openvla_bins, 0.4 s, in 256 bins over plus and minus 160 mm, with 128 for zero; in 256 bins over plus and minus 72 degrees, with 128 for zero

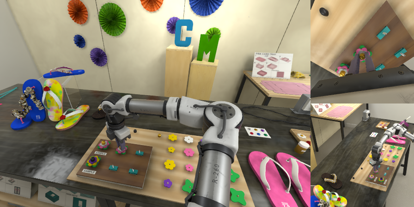R -154 191 627, 1 85 53, 71 37 -60, 17. Base. Camera 555, 0 -85 -53

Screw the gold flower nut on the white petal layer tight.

128 128 128 128 128 128 65 128 128 128
